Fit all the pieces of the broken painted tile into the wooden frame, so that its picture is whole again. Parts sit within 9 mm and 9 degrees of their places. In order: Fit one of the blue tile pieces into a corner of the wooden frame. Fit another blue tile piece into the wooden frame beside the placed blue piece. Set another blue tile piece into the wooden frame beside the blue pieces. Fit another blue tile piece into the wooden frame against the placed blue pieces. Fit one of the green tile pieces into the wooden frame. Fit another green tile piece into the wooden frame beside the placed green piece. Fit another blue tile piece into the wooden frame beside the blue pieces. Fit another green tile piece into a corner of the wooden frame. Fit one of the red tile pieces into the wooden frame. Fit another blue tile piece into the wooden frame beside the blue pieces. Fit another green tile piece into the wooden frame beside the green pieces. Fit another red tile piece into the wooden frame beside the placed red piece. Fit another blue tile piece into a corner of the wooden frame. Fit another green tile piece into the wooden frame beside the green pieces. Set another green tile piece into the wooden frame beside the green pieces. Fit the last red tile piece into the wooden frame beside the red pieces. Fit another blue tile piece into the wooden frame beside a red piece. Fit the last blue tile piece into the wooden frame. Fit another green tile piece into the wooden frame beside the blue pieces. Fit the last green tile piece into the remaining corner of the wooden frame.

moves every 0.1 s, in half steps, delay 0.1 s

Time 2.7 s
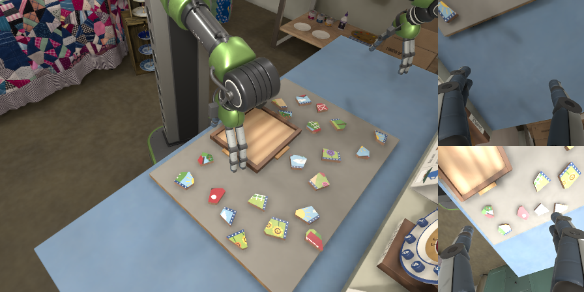C550 R510627361500600500540500408126t500425646i512574647m488574647e470542412 L654627467500600500461500592126t500575645i512426647m488426647e584553489

R496498502 L496498502
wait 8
L498496500t500499500i500501500m500501500
R498498502498500498500 L494496494498504500500t500491500i500509500m500509500
R498498498494500496500 L486494484496512500500t500488500i500512500m500512500
R498500494486498492500 L468488460492530500500t500489500i500511500m500511500
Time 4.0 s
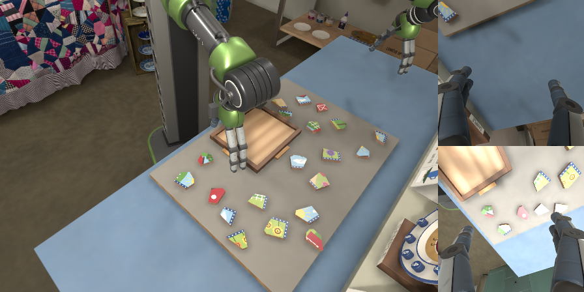C550 R510627361500600500540500408126t500425646i512574647m488574647e470542412 L654627467500600500461500592126t500572646i512429647m488429647e584553489

R494502494480498486500 L449480433488550500500t500489500i500511500m500511500
R484506504472496482500 L421468415484572500500t500489500i500511500m500511500
R472508520468496478500 L397458407482588500500t500489500i500511500m500511500
R454508543466496480500 L379446415486598498500t500489500i500511500m500511500
R435508567468496482500 L369440429490600498500t500489497i500511496m500511496
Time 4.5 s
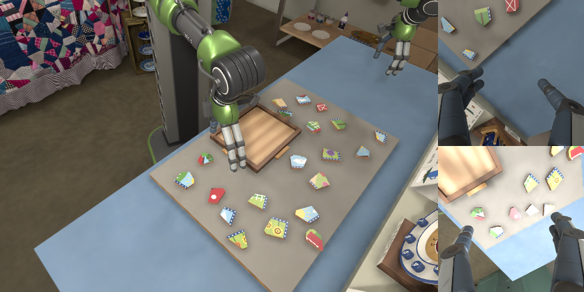C550 R509628360511598484540481411126t500425646i512574647m488574647e461556425 L641622452498600491502509600089t500554646i512448647m488448647e570561489

R413514601472494486500 L369434451494598496500t500489492i500511491m500511491
R397522629478494488500 L372432469498592496500t500488486i500513485m500513485
R384532651486494494500 L384434487500584494500t500490489i500508492m500508492
R382538657494494500500 L398438499502574494500t500495499i500503500m500503500
R384544661502496506500 L414442509504564494500t500499496i500501496m500501496
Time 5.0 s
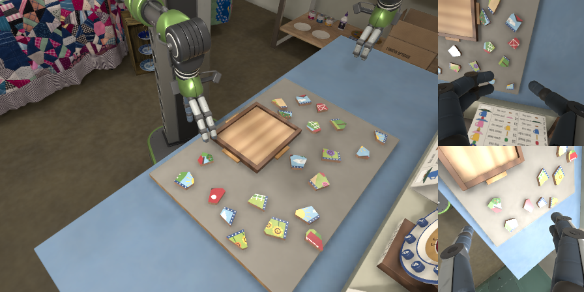C550 R487634387523591465541459419126t500425646i512574647m488574647e432573468 L610606441493599491574511567050t500534633i512467634m488467634e545571499

R388546659508496510500 L424446515506556492500t500497498i500502498m500502498
R390548659514496512500 L432450519506552492500t500490495i500507497m500507497
R394546655516496512500 L440452523506546492500t500499498i500501498m500501498
R404538639516496512500 L450456523506538494500t500497498i500504497m500504497
R423530617514496510500 L462464520504530494500t500504499i500498498m500498498
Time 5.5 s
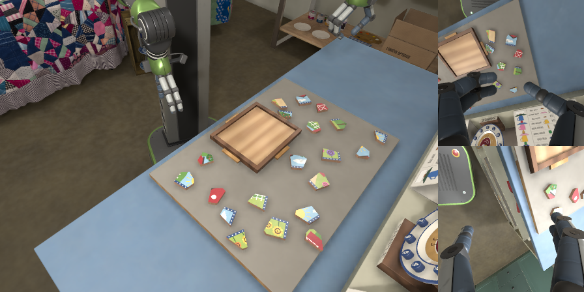C550 R464643419517594472546467418126t500425646i512574647m488574647e417569492 L595596444497600497594504533040t500528630i512471632m488471632e537573507

R449518577510498508500 L476476514504520496500
R471510546 L488488508502512498500
R488504518504500502500 L496496504
hold
hold
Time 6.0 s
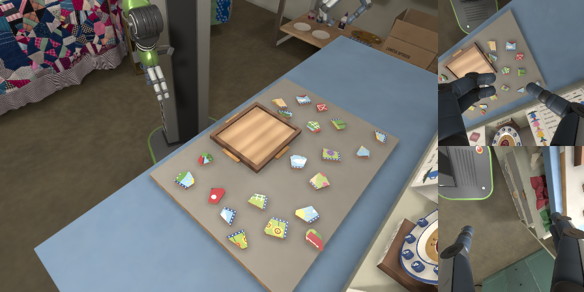C550 R452647437513597479549476416126t500425646i512574647m488574647e410565504 L590590447500600500598500518045t500532629i512469630m488469630e534573511

hold
L498498502
hold
hold
R498500502 L498498502
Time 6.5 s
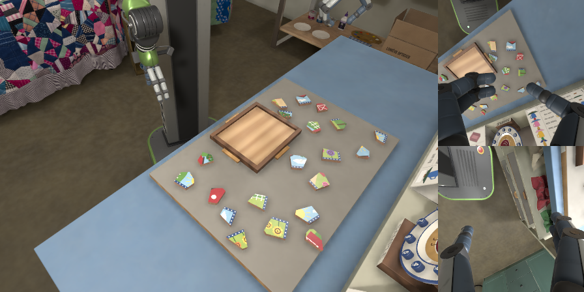C550 R452648437513597480549476416126t500425646i512574647m488574647e411565504 L590590447500600500598500518046t500532629i512469630m488469630e534573511

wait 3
R500502502 L498500502
R500508502e498510500 L498508502e500510500
R500520502e498522500 L500520502e500524500
R498534502e500538500 L500536502e500538500
R498546502e500546500 L500546502e500546502
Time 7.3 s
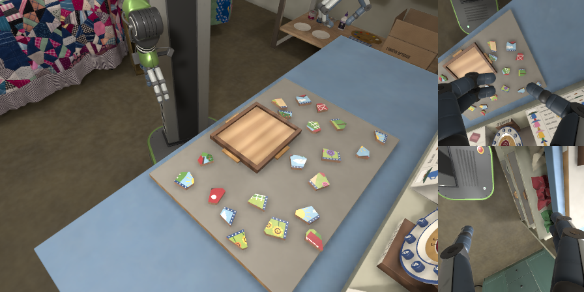C550 R452650437513597480549476416126t500425646i512574647m488574647e410568504 L590593447500600500598500518046t500532629i512469630m488469630e534576511

R500558500e502550498 L498556502e498550504
R500562500e502552496 L498560502e496550506
R500556500e500550498 L498556502e498550504
R498550502e500550500 L500550502e500550502
R500548502e500550500 L500548502e500550500
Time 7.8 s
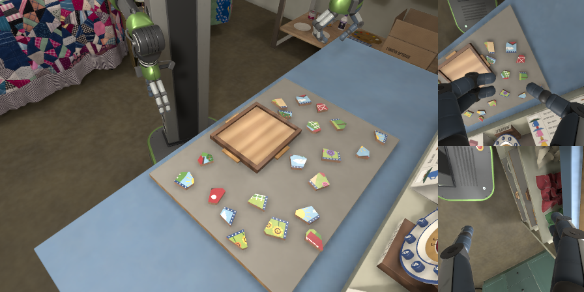C550 R452663437513597480549476416126t500425646i512574647m488574647e411579503 L590606447500600500598500518046t500532629i512469630m488469630e534588512

R500550502e500550500 L500548502e500550500
R500548500e500550500 L500546500e500550498
R500548500e500550500 L500548500e500550500
R498548500e500550500 L500548500e500550500
R498548502e500550500 L498550502e500550502
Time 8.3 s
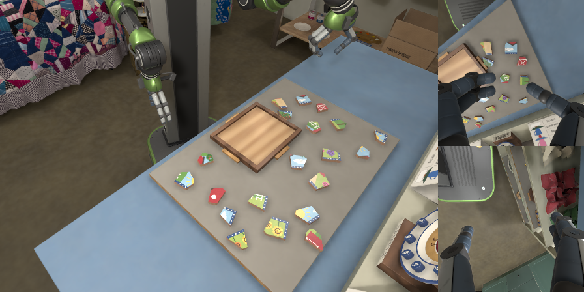C550 R452673437513597480549476416126t500425646i512574647m488574647e411589503 L590616447500600500598500518046t500532629i512469630m488469630e534597511

R498548502e500550500 L498548502e500550500
R500546502e498550500 L498546502e500550500
R500548502e500550500 L500546502e500550500
R500548502e500550500 L500546502e500550500
R500550500e500550500 L500550502e500550500
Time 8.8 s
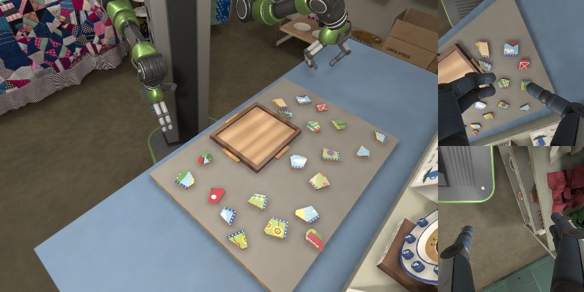C550 R452684437513597480549476416126t500425646i512574647m488574647e411600503 L590627447500600500598500518046t500532629i512469630m488469630e534608511

R500548500e500550500 L500550500e500550500
R500544500e500550500 L498544500e500550498
R498534502e498546502 L498532502e502548494
R498520502e498530502 L498520502e502532496
L500508502
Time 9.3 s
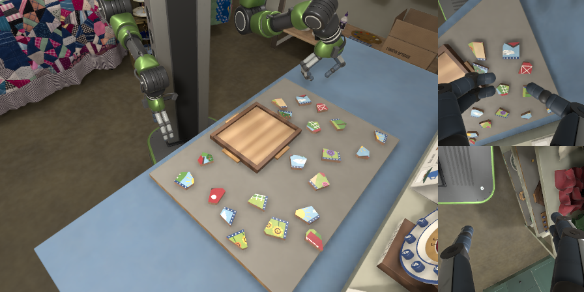C550 R452695437513597480549476416126t500425646i512574647m488574647e410613504 L590638447500600500598500518046t500532629i512469630m488469630e534621511

hold
hold
hold
hold
B500499497
B500497487
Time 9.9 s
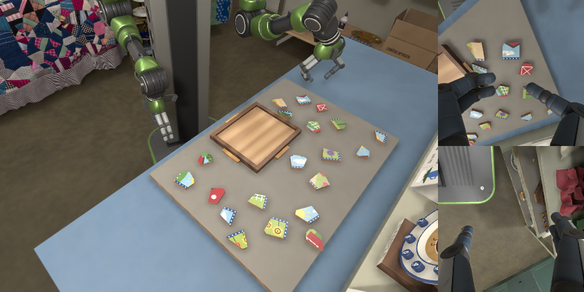C550 R452696437513597480549476416126t500425646i512574647m488574647e410613504 L590638447500600500598500518046t500532629i512469630m488469630e534621511

B500494471
B500490456
B500487444
B500485436
B500485431
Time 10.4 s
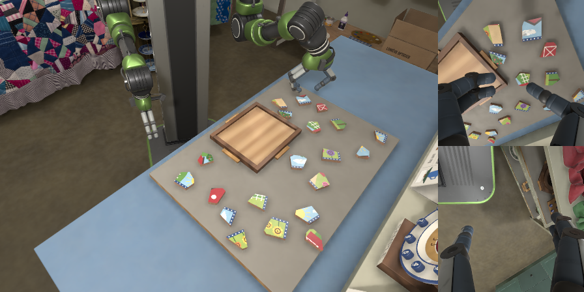C550 R434696440509597478534476409126t500425646i512574647m488574647e405613513 L572638426500600500600500501046t500532629i512469630m488469630e528621498

B500485431
B500486435
B500487443
B500490454
B500493468
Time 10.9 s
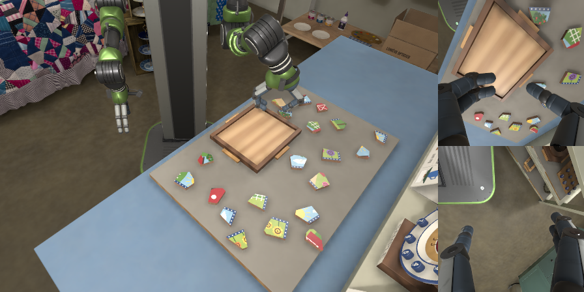C550 R412696448504597476512476404126t500425646i512574647m488574647e400613526 L543638403500600500598500478046t500532629i512469630m488469630e517621484

B500496484
hold
hold
hold
hold
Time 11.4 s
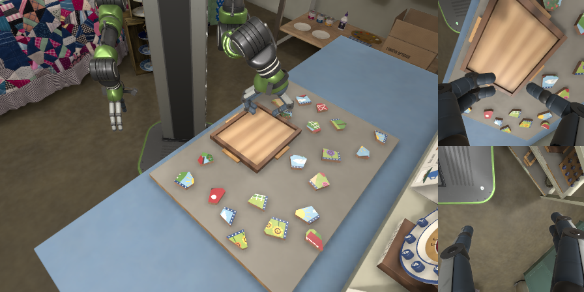C550 R410696449503597476509476403126t500425646i512574647m488574647e400613528 L539638401500600500597500476046t500532629i512469630m488469630e515621482

hold
L506500502500498500500t500499500i500501500m500501500
L520502504500492500500t500498500
L550508505500482500500t500494498i500504499m500504499
L582514507500472500500t500498500i500501500m500501500
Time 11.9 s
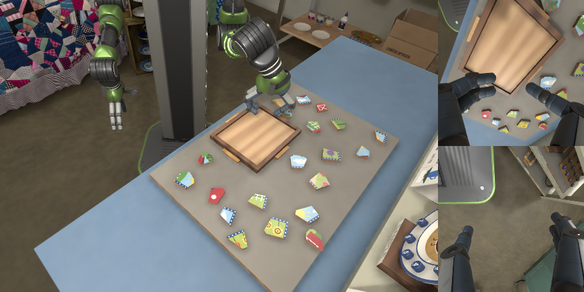C550 R410696449503597476509476403126t500425646i512574647m488574647e400613528 L541639401500600500598500478044t500531629i512470630m488470630e515621482

L616522509500460500500t500501501
L640524512500454498500t500502501
L654528512500450498500
L660528512500452498500
L660528514500454498500
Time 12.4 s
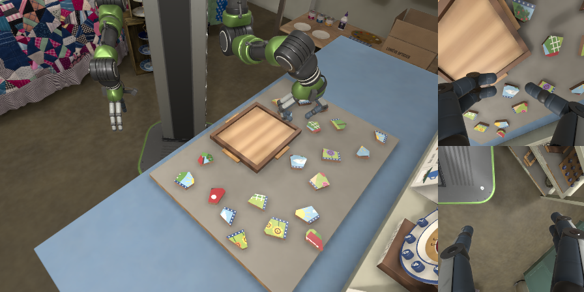C550 R410696449503597476509476403126t500425646i512574647m488574647e400613528 L573645403499600500599501515042t500530629i512471630m488471630e521620473

L660528514500456498500
L660528514500460498500
L660526514500462498500
L660526514500464496500
L660526512500468496500
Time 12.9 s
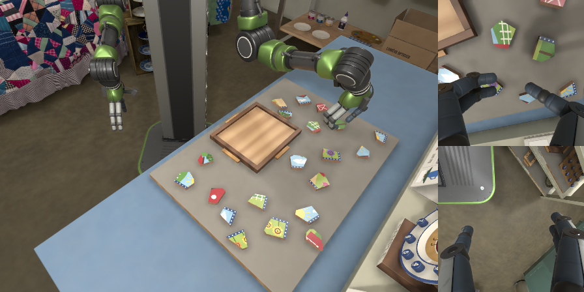C550 R410696449503597476509476403126t500425646i512574647m488574647e400613528 L606651406499600500591501542042t500530629i512471630m488471630e534616463

L658530512500470498500
L654530512500472498500
L636530512498476498500
L612526509498482496500
L574520507500488496500
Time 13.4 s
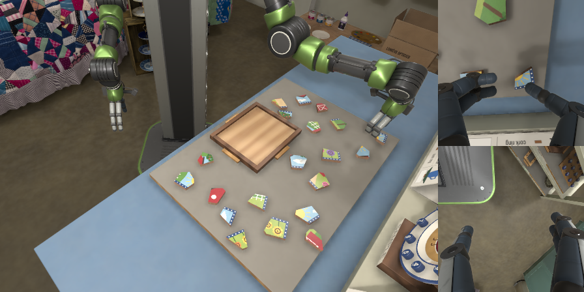C550 R410696449503597476509476403126t500425646i512574647m488574647e400613528 L640658408499600500579501561042t500530629i512471630m488471630e557604452

L542512504500492498500
hold
hold
hold
hold
L498498500t500506504i500494504m500494504
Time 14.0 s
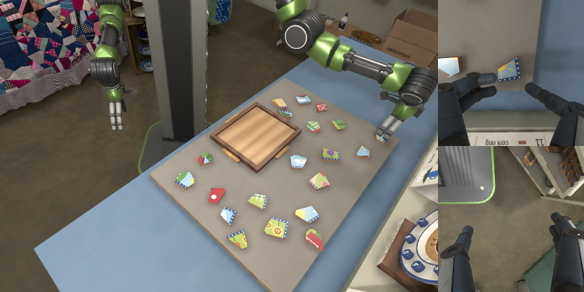C550 R410696449503597476509476403126t500425646i512574647m488574647e400613528 L648661409500600500576500565042t500530629i512471630m488471630e566597448

L498498498500502498500
L496498496
L494498496500504500500t500501500
L496500498
L496504500
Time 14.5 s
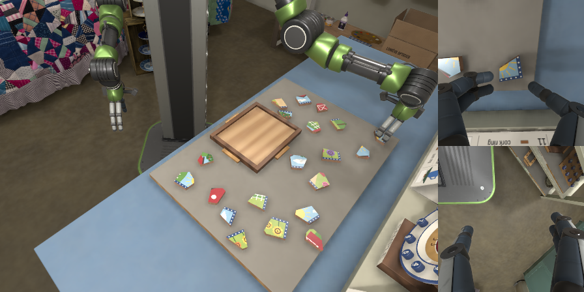C550 R410696449503597476509476403126t500425646i512574647m488574647e400613528 L648661408500600500577500564053t500535633i512465634m488465634e565597448

L498506500
L498508502
L498508502
L498508502
L498508502
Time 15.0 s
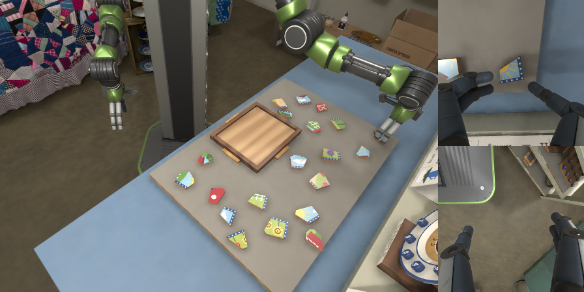C550 R410696449503597476509476403126t500425646i512574647m488574647e400613528 L648663408500600500577500563053t500535632i512465634m488465634e565597448

L498508502
L498508502
L498508502
L498508502
L498508502
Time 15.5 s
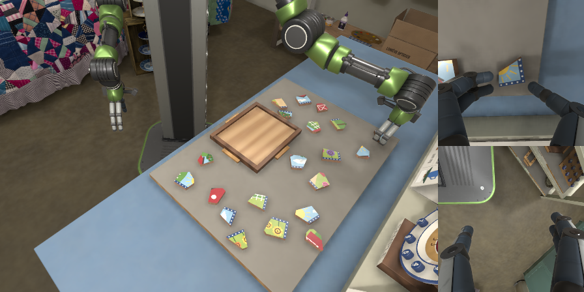C550 R410696449503597476509476403126t500425646i512574647m488574647e400613528 L648665408500600500577500563053t500535632i512465634m488465634e566597448

L500508502
L500508500
L498508502
L498508502
L498508502
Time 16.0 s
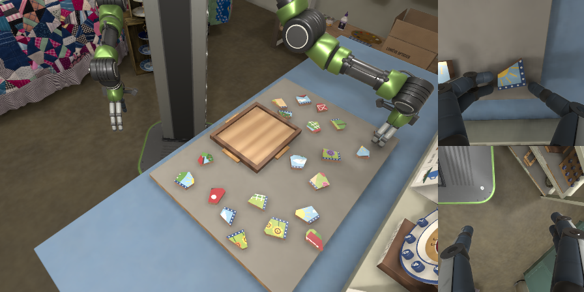C550 R410696449503597476509476403126t500425646i512574647m488574647e400613528 L648668408500600500577500563053t500535632i512465634m488465634e566596448

L498508502
L498508502
L498498502
Lt500501501
hold
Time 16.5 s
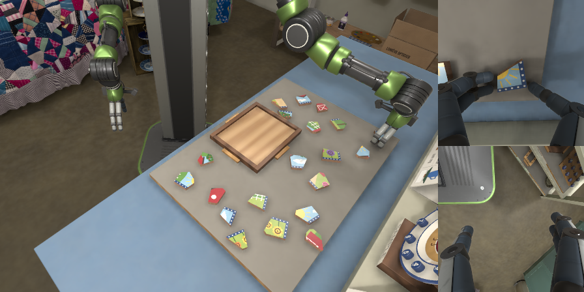C550 R410696449503597476509476403126t500425646i512574647m488574647e400613528 L648669408500600500577500563053t500535632i512465634m488465634e566596447

hold
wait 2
L498496502
L498492502498500500500
L498490502
hold
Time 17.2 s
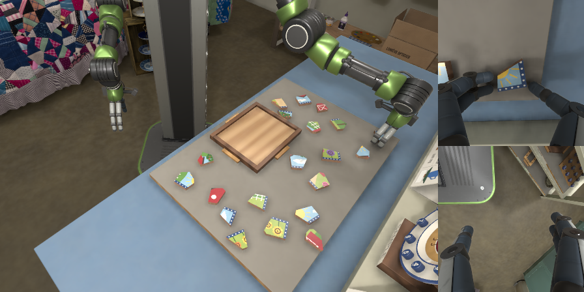C550 R410696449503597476509476403126t500425646i512574647m488574647e400613528 L648668408500600500577500563054t500536633i512465634m488465634e566596448

L498494502
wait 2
Lt500492496i500509496m500509496
L498496502t500488496i500512496m500512496
Lt500489497i500511497m500511497
Lt500498499i500502499m500502499
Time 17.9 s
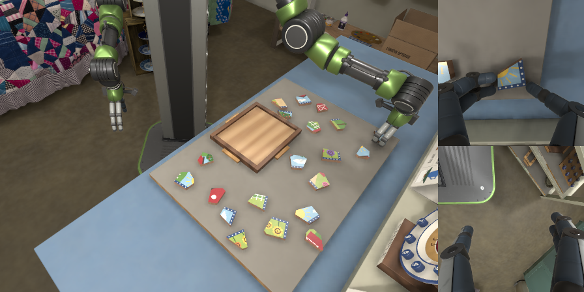C550 R410696449503597476509476403126t500425646i512574647m488574647e400613528 L648668408500600500577500563036t500527630i512474631m488474631e566597448

Lt500498498i500502499m500502499
Lt500497498
Lt500494498i500504499m500504499
Li500505499m500505499
Lt500494498
Lt500493498i500506498m500506498
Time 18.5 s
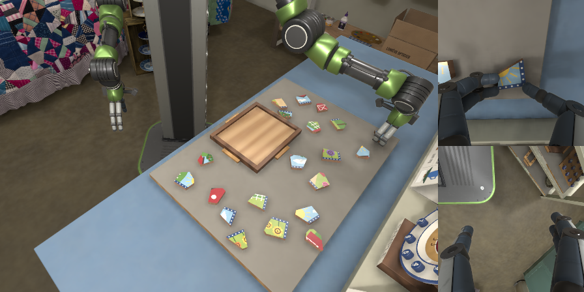C550 R410696449503597476509476403126t500425646i512574647m488574647e400613528 L648667408500600500577500563034t500526629i512475631m488475631e566597448

Lt500492497
Li500507497m500507497
hold
Lt500491496i500508497m500508497
hold
Lt500490495
Lt500489495i500509496m500509496
L498496502
L498490502
L498482502
L496472502
L494460502
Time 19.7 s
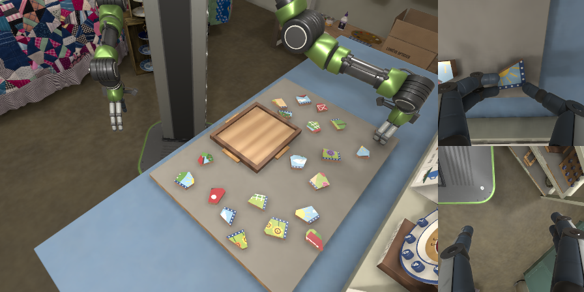C550 R410696449503597476509476403126t500425646i512574647m488574647e400613528 L648666408500600500577500563034t500526629i512475631m488475631e565597448

L478456498500508500500
L454458489500516500500
L418472481500528500500
L386484473500540500500
L362494468500550500500
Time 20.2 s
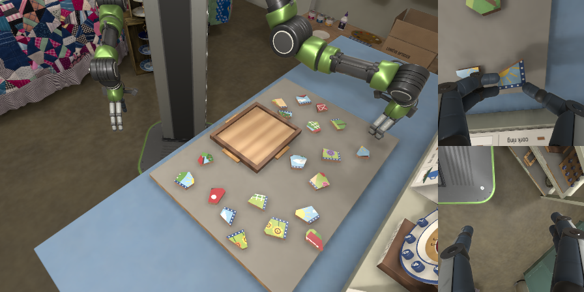C550 R410696449503597476509476403126t500425646i512574647m488574647e400613528 L638658405500600500584500554034t500526629i512475631m488475631e558603451

L350496466500556500500
L348498464500560500500
L348498464500562500500
L348500464500564500500
L346500464500564502500
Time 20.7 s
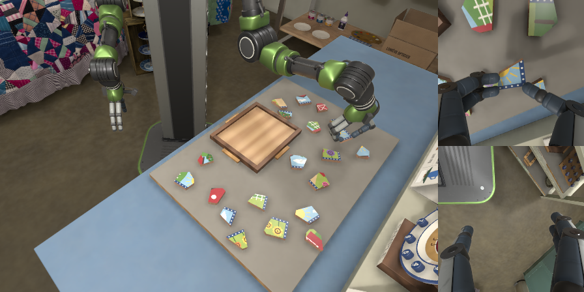C550 R410696449503597476509476403126t500425646i512574647m488574647e400613528 L604658397501600500599499511034t500526629i512475631m488475631e536616461

L346500464500566502500
L346498464500568502500
L348498464498570502500
L348500462498572502500
L348502462500572502500
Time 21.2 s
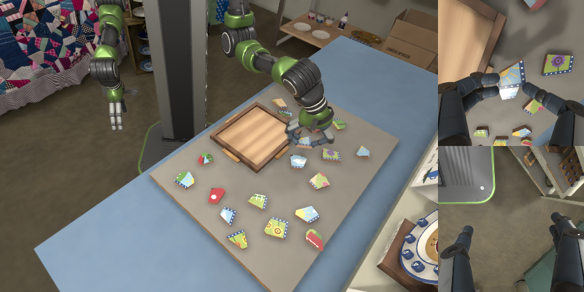C550 R410696449503597476509476403126t500425646i512574647m488574647e400613527 L566658388501600500589499454034t500526629i512475631m488475631e519620475

L348504462500574502500
L360506466500568502500
L378510471498560502500
L410510477498544502500
L444510485500528502500
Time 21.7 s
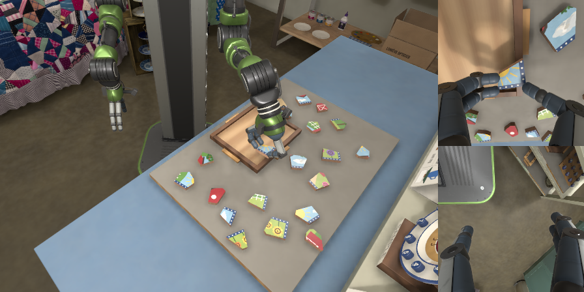C550 R410696449503597476509476403126t500425646i512574647m488574647e400613527 L538659381501600500558499419034t500526629i512475631m488475631e516621479

L472506494500514502500
L488504498
hold
hold
hold
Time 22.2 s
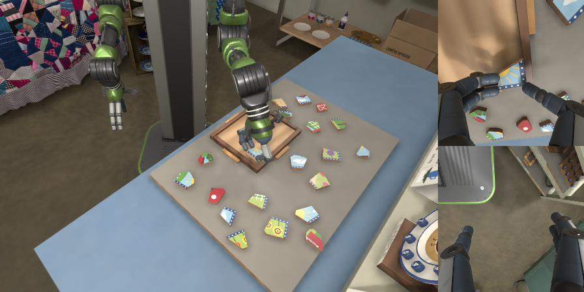C550 R410696449503597476509476403126t500425646i512574647m488574647e400613528 L533660379500600500550500414034t500526629i512475631m488475631e516621479

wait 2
L500502502500498500500
L500506504
L500510504500498500500
L500512504
L500514502
L500512502
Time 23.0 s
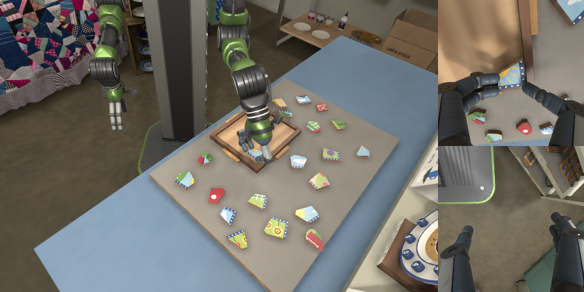C550 R410696449503597476509476403126t500425646i512574647m488574647e400613528 L533662380500600500551500414034t500526629i512475631m488475631e516621480

L500510498
L500506496
L500504494
L500502496
hold
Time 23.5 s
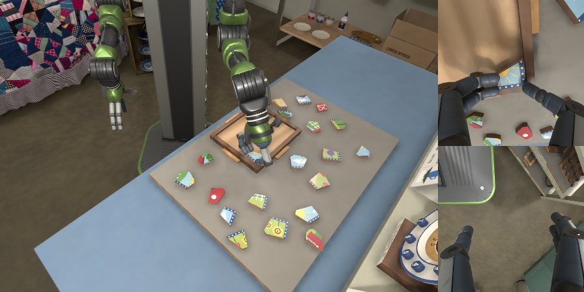C550 R410696449503597476509476403126t500425646i512574647m488574647e400613528 L533664379500600500551500414034t500526629i512475631m488475631e516621479

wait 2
Lt500495498i500505498m500505498
Lt500499500i500501500m500501500
Lt500502500i500498500m500498500
Lt500503500i500497500m500497500
Lt500505500i500495500m500495500
Lt500505500i500494500m500495500
